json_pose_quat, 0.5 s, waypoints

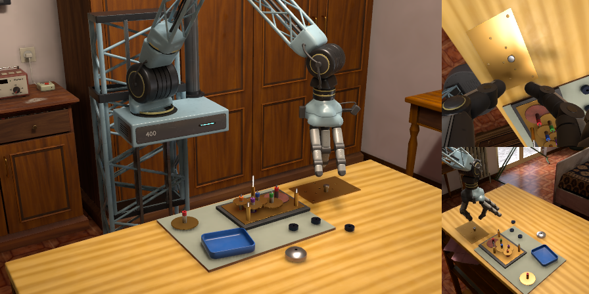R 634 279 118, -3 2 -100, 91 -42 -4, 30, tips 0 -28 176, 30 124 157, 0 25 178, -30 125 157. Camera 1800 -636 699, -83 43 -35, 46 89 -1
{"arm": {"position": [0.634, 0.279, 0.118], "rotation": [0.017, -0.843, -0.537, 0.007], "gripper": 0.030, "thumb": [0.000, -0.028, 0.176], "index": [0.030, 0.124, 0.157], "middle": [0.000, 0.025, 0.178], "ring": [-0.030, 0.125, 0.157]}}

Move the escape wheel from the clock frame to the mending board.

{"arm": {"position": [0.643, 0.088, 0.129], "rotation": [0.005, -0.853, -0.523, -0.001], "thumb": [0.000, -0.027, 0.176], "ring": [-0.030, 0.125, 0.156]}}
